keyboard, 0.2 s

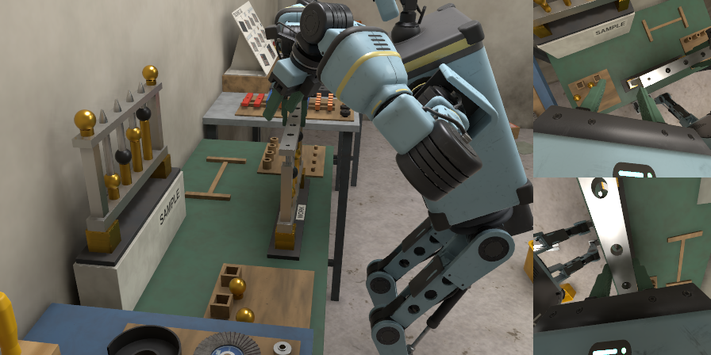R 73 443 1248, 1 100 1, -99 0 13, 36. L 29 323 979, -36 86 35, 68 -1 73, 56. Base. Camera 718, 0 44 90, 100 0 0

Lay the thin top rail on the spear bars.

R> f5 x10
